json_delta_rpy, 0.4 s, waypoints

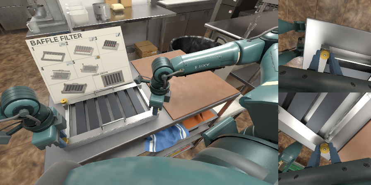R 339 -261 54, 0 0 -100, 71 -71 0, 24. L 390 101 59, 0 -1 -100, 99 -12 0, 24. Base. Head -30 46. Camera 99 -40 488, 60 -35 -72, -50 -87 0

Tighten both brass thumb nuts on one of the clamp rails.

{"right": {"position": {"x": -0.2, "y": -0.1, "z": 0.0}, "rotation": {"roll": 0.0, "pitch": 0.0, "yaw": -29.7}, "grip": 0.00}, "left": {"position": {"x": 0.1, "y": 0.8, "z": 0.0}, "rotation": {"roll": 0.1, "pitch": 0.1, "yaw": 0.7}, "grip": 0.00}, "base": {"forward": 0.0, "left": 0.1, "turn_left": 0.0}}
